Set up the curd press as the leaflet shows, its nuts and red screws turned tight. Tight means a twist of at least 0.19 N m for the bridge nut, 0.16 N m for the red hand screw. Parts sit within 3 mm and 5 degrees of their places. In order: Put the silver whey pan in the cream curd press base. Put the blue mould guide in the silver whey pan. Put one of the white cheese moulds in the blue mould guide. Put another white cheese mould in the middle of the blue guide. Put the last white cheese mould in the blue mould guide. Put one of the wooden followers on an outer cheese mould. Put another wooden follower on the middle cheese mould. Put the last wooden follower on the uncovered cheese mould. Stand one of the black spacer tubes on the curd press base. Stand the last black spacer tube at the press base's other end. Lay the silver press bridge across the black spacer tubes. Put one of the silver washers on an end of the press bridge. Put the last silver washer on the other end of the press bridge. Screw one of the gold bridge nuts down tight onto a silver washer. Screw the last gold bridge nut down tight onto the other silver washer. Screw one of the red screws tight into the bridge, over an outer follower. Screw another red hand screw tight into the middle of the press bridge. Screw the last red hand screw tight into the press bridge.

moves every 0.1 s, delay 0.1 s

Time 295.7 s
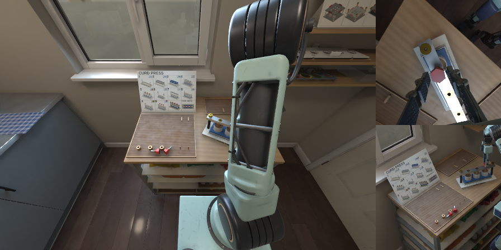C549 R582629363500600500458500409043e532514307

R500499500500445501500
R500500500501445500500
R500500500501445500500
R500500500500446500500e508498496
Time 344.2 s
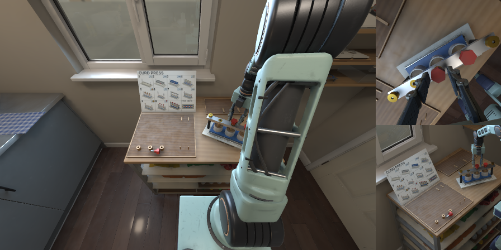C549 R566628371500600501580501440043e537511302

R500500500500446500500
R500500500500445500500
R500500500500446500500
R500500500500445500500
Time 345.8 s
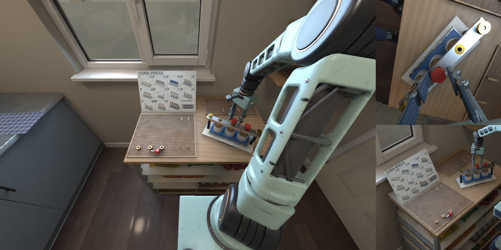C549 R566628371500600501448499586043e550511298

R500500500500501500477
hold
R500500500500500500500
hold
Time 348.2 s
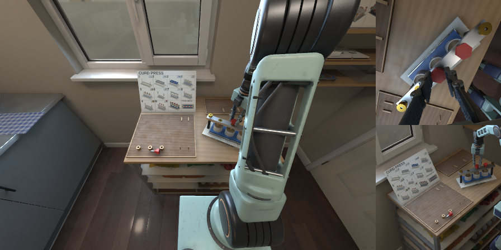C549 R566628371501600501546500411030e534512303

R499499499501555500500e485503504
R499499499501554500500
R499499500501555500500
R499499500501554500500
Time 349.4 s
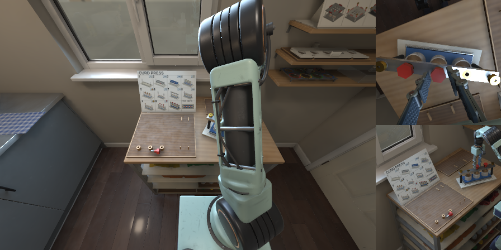C549 R566628371500600501400500509043e518517309

R500500500500477500500
R500500500500457500500
R501500499500447500500
R500500499500445500500
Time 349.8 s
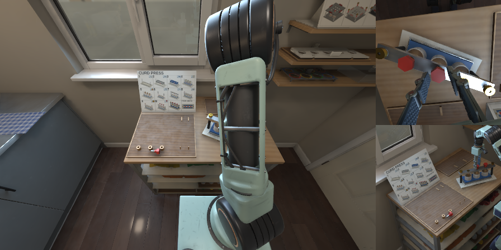C549 R565629371500600501403500476043e521516308

R500500500500445499500
R500500500500445499500
R500500500500446500500
R500500500500445500500
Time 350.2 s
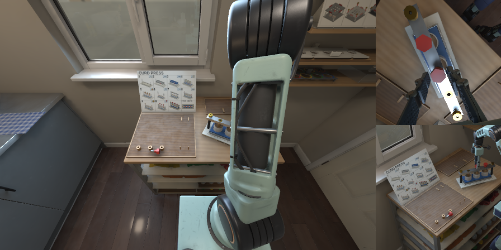C549 R566629371501600501452501412043e528513305

R500500500500445500500
R500500500499445500500
R500500500499445500500
R500500500500445500500
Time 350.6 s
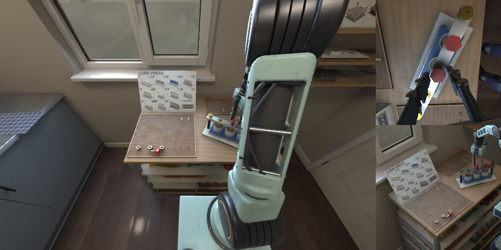C549 R566629371500600501532501405043e533512304

R500500500500445500500
R500500500500445500500
R500500501500445500500
R500500500500446500500
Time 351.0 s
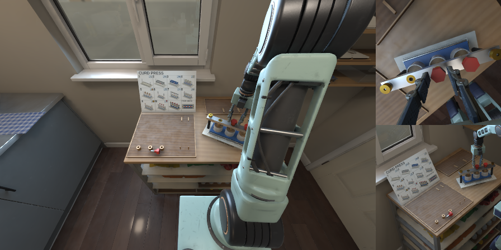C549 R566629371500600501591500459043e538511302

R500499500500446500500
R500500500500445500500
R500500500500446499500
R500500500500446499500e506499498
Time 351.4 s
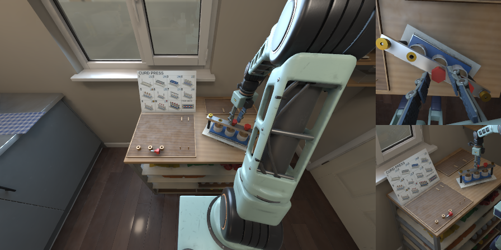C549 R566629371500600501592500539043e543511301

R500500500500445500500
R500500500500445500500
R500500500500445500500
R500500500500446500500
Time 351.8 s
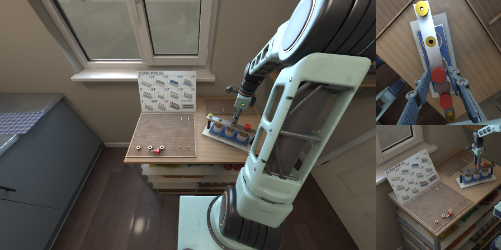C549 R566629371500600501534499594043e547511299

R500500500500446500500
R500500500500450499500
R500500500500468499500
R499500500500488500500
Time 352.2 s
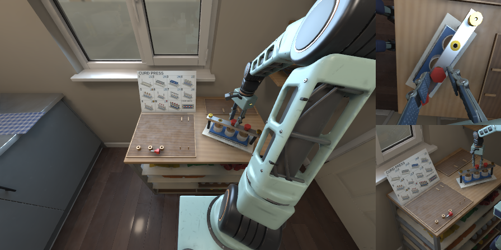C549 R566629371500600501457499590043e551511298

hold
R500500500
R501500500500501500477
hold
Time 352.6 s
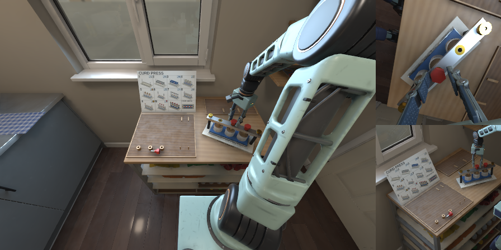C549 R565629371500600501448499585043e551511298

R500500500500500500500
hold
hold
hold
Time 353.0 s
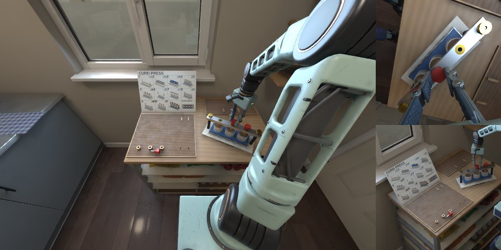C549 R566629371500600501448499585030e551511298

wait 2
R500500500500522500500
R500500500500545500500
R500500500500552500500
R500500500500553501500
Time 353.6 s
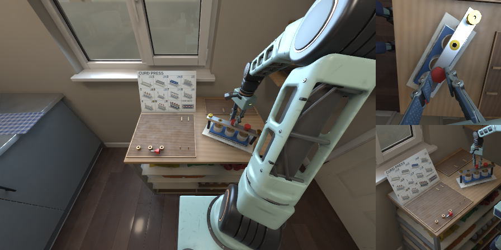C549 R566629371501600501478499598030e550511299

R500500500500553501500
R500500500500553500500
R500500500500554500500
R500500500501554500500
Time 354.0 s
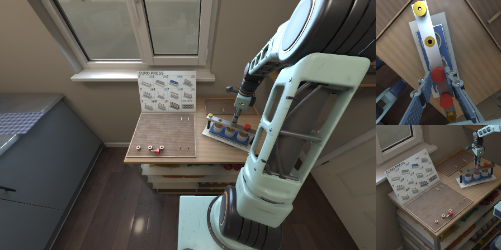C549 R566629371500600501554499584030e546511300

R500500500501554500500
R500500499501553501500
R500500499501553500500
R500500499500553500500
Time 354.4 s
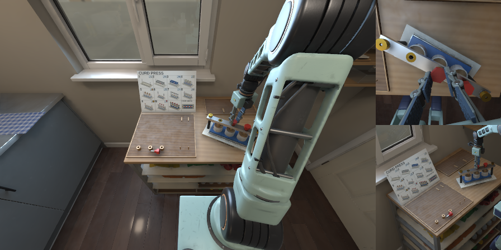C549 R566629371500600501598500519030e542511301

R500500500500553500500
R500500499500553500500e486502504
R500500499500553500500
R500500499500554500500
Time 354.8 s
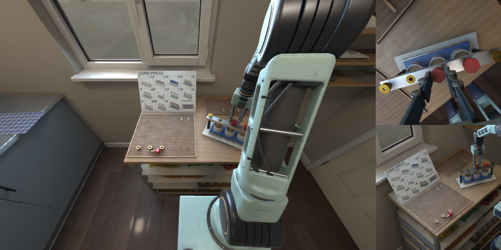C549 R566629371500600501576500435030e535512303

R500501499501554500500
R500501499500554500500
R500501500500554500500
R500500499501551500500
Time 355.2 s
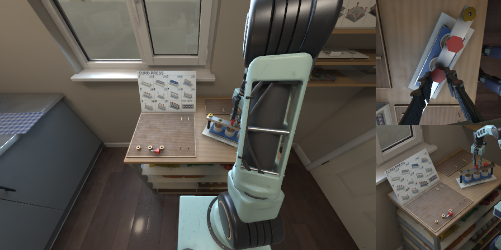C549 R566629371500600501515501401030e532513305

R500500500501541500500
R500500500501530500500
R500500500501526500500
R500500500501525500500
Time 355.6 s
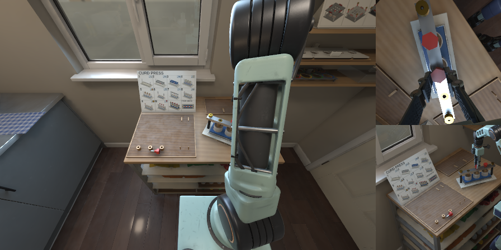C549 R566629371500600501454501411030e527514306

R500500500501525500500
R500500500501525500500
R500500500501525500500
R500500500500500500500
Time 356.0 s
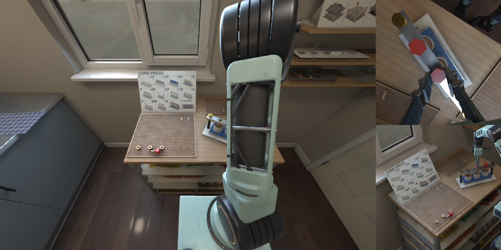C549 R566629371500600500425501434030e525515307

hold
hold
hold
hold
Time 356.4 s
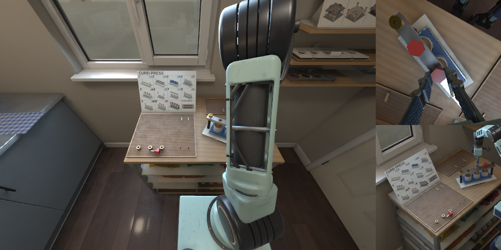C549 R566629371500600501424501435030e525515307

R500500500500500500500
R500500500500504500500
R500500500500508500500
R500500500500510500500
R500500500500511500500
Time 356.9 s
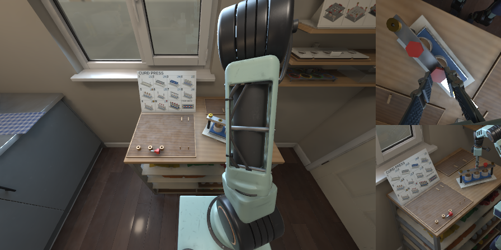C549 R566629371500600501420500440030e524515308

R500500500500509500500
R500500500500506500500
R500500500500505500500
R500500500500504500500
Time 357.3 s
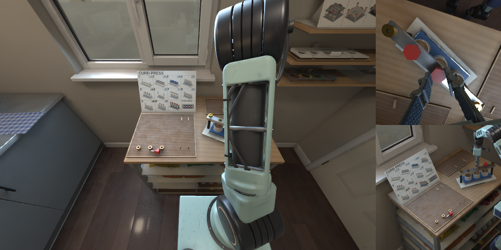C549 R566629371500600500414500449030e523515308

R500500500500504500500
R500500500500505500500
R500500500500505500500
R500500500500505500500
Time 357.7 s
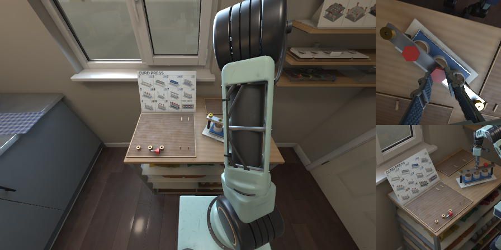C549 R566629371500600500412500453030e523515308

R500500500500500500500
hold
R500500500500499500500
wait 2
R500500500500499500516
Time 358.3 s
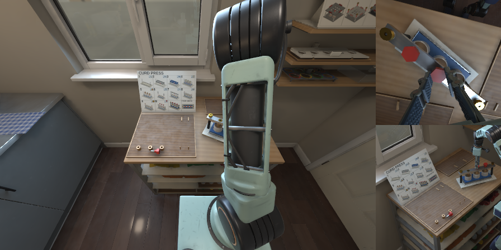C549 R566629371500600500411500453030e523516308

hold
hold
hold
hold
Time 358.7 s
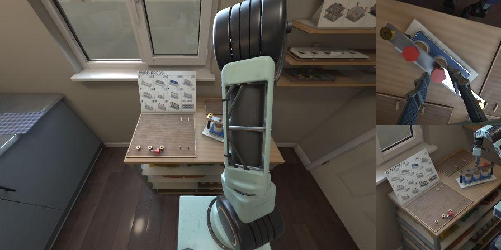C549 R566629371500600500412500453046e523515308

hold
R499487500500497500500
R495476499500493500522
R478478494500488500500
R461489489500483500500
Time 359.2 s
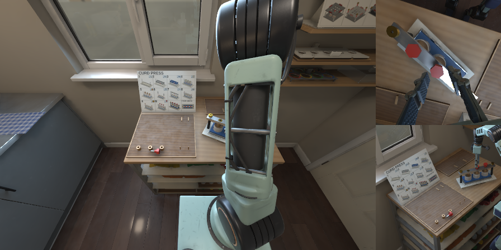C549 R564623371500600501416501446049e523513305

R457497489500474500500
R462502490499465500500
R460506489499462500500
R453508488500462500500
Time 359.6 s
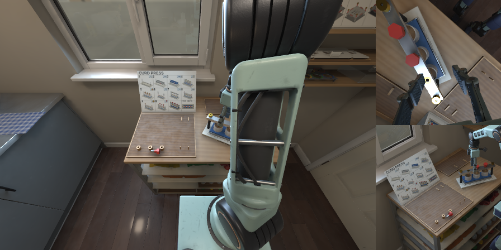C549 R546622366501600501446501416068e521508295

R450509486500466500500
R450510486499468500500
R449510487499469500500
R448510486499469501500
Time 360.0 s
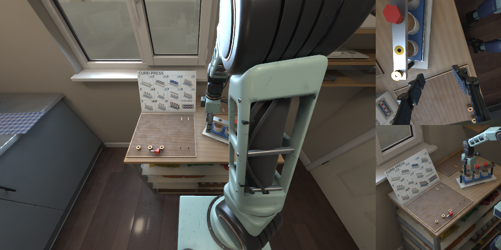C549 R524626360501600501495501400068e519506289

R449510486500469501500
R450510487500467501500
R451510487500465500500
R451511487499463500500
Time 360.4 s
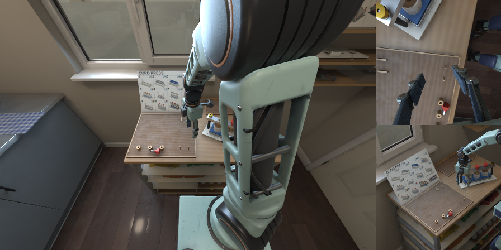C549 R502631355501600501542500409068e516506287

R453512487499464501500
R455513488500467501500
R454514488500472501500
R451515488500476501500
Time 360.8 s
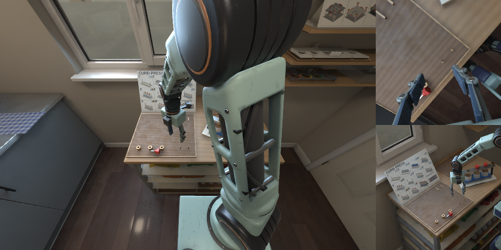C549 R482636349501600501582500443068e510508288

R450517487500476500500
R451518487500475500500
R455517488500475501500
R459517489500476501500
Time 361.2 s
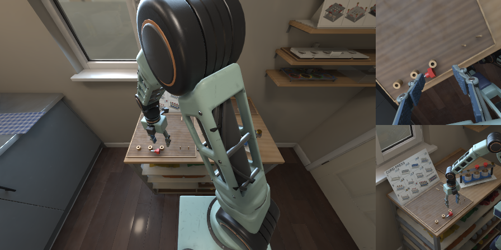C549 R460643344501600501597499477068e500513292

R474517493500484501500
R488515497500492501500
R497509500
hold
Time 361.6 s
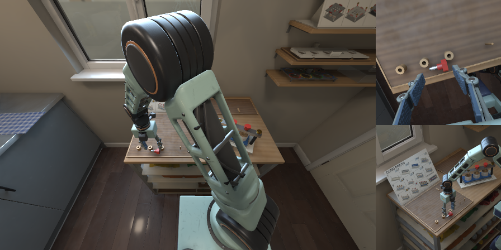C549 R451650341501600501600499497068e493518295

hold
hold
R501508501
R501516503500501500500
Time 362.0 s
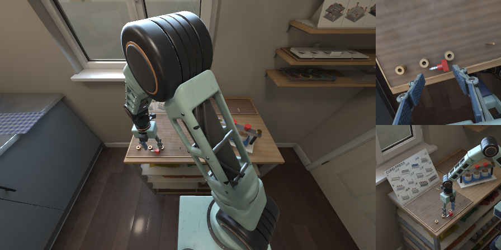C549 R450651341500600501600500497068e493518296

R501521503
R501521501
R501519500
R501516500
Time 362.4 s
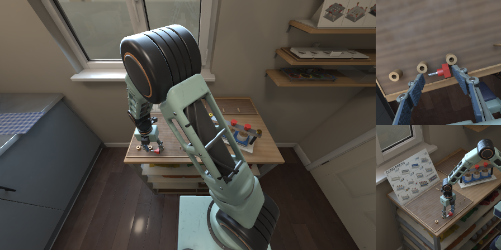C549 R450659342499600501600501496069e490522299

R504515499499501499473
hold
hold
hold
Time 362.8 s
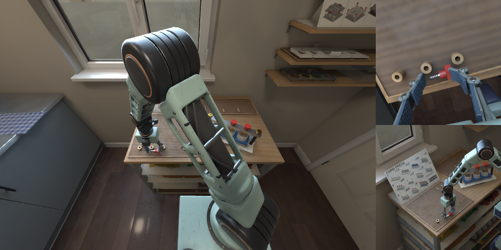C549 R450661342497600502600503496063e489523301

R504508500498500497500
hold
hold
R499501501500500500500
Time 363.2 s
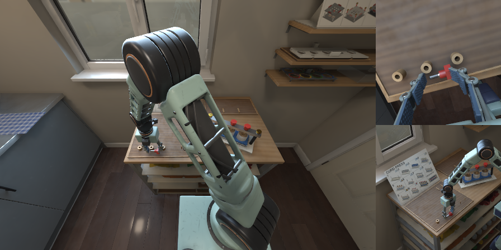C549 R450660342498600502600502497061e490523301

hold
hold
R500506500
hold
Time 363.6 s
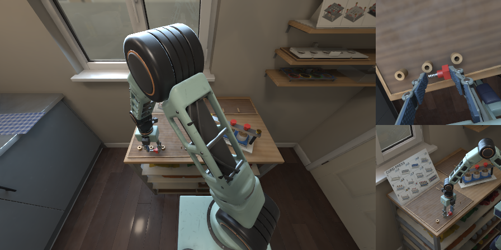C549 R449658343496600503600504497052e490522300

hold
hold
R499510499498500498523
hold
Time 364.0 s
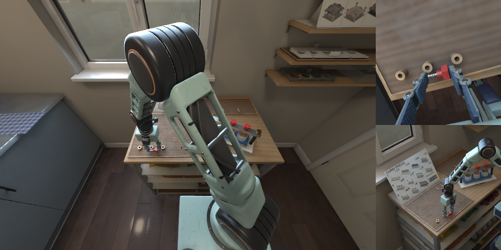C549 R449658343496600503600504496051e491522300

hold
hold
hold
hold
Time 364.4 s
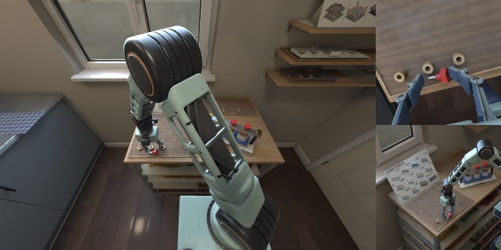C549 R449660343496600502600504496073e490523301

hold
hold
R504497498499500496500
R505491498499500496492
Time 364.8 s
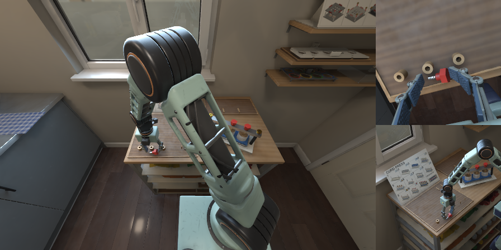C549 R450660342497600501600503496073e490523301

R504480499499500497500
R504473499499501497500
R503483499
R502499499500500498500
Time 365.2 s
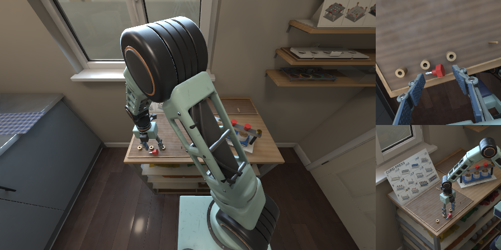C549 R451652342502600500600498496068e492520297

R502505500
hold
hold
hold
R501500500501493502488
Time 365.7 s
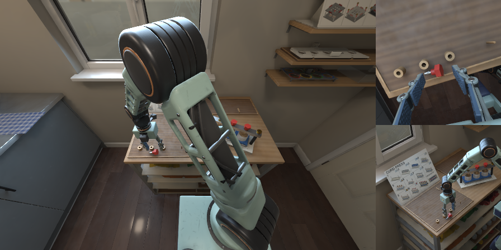C549 R452652342503600500600497496068e491520297

R503500500504486504500
R505499499506480506500
R506498499507475508500
R507498500508472509500
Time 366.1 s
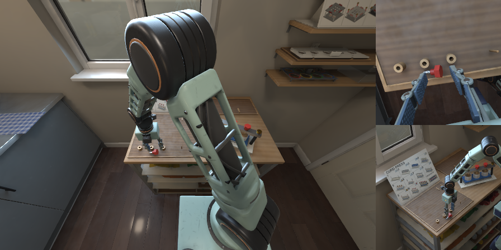C549 R453652341498600505599501514056e496517296

R507498500508473509500
R506498500507473509500
R506498500507472509500
R507499500507472509500
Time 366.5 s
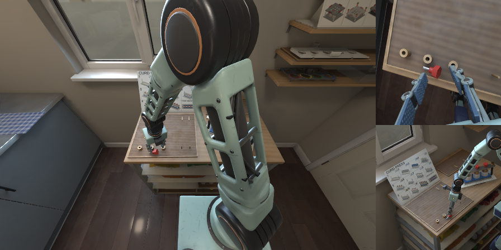C549 R456652342481597513584510553056e508513297

R506499499508473509500
R506499499508472509500
R506499499507472509500
R507498500507473509500
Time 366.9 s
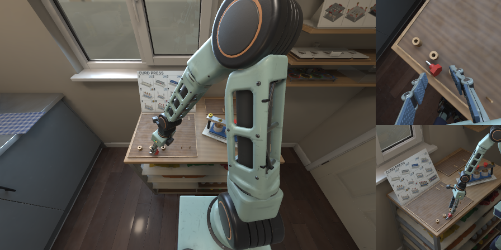C549 R459651341463592513554510584056e526514306

R506498500507473510500
R505498500507473510500
R504500500507475509500
R500504500505484506500
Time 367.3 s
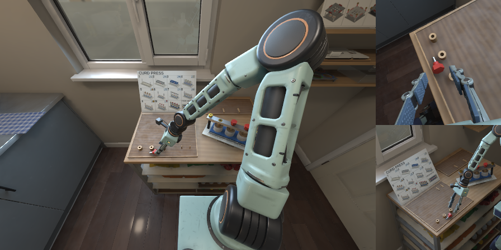C549 R462650341448585504515504599056e551524317

R497508499502492503500
hold
hold
R500501500500500500500
